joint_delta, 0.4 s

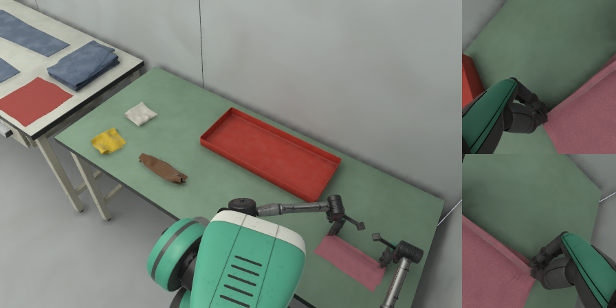R joints 39 24 -11 80 29 -87 2, 579 -288 30, -27 1 -96, 96 8 -26, 0, tips 16 40 124, 25 49 125, 6 49 125, -10 43 56, -22 42 51. L joints 70 -3 -66 53 41 -76 45, 583 -79 29, -29 0 -96, -95 11 29, 0, tips 16 -41 125, 24 -52 126, 6 -49 124, -10 -43 56, -22 -42 51. Torso joints 254. Base. Camera -221 -143 1274, 53 38 -76, 61 -79 3

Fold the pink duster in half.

R513493492468495512494500t505537479i493481490m497482488r500500500l501499500 L522487464450545530492500t505461478i494522490m499516489r500500500l500500500
